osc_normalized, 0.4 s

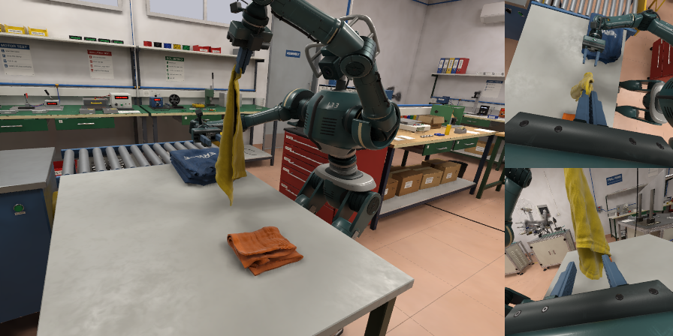R 527 -101 1022, 0 100 -6, 100 0 0, 48. L 528 69 1283, 0 -49 -87, -100 0 0, 3. Base. Camera 931 826 1274, -49 -81 -33, -86 50 6

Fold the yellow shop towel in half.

[0.000, 0.000, 0.000, 0.000, 0.000, 0.000, 0.12, 0.000, 0.000, 0.000, 0.000, 0.000, 0.000, 1.00, 0.000, 0.000, 0.000]
